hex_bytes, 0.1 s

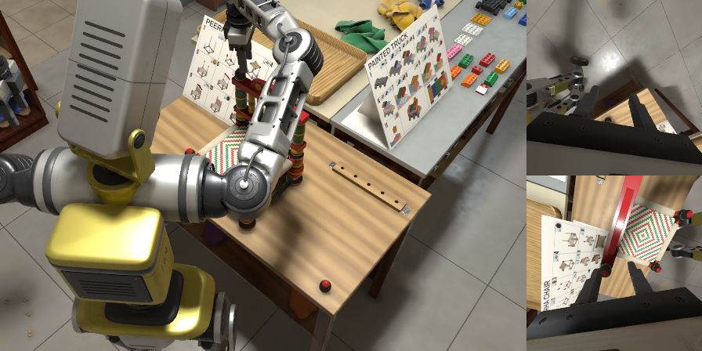R -45 799 1025, 7 100 -1, -19 0 -98, 48. L -609 820 850, 0 100 0, 1 0 100, 54. Base. Camera 1899, 0 78 62, 100 0 0

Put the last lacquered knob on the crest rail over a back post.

8498927CF81683966B911800800800800800800822800800800
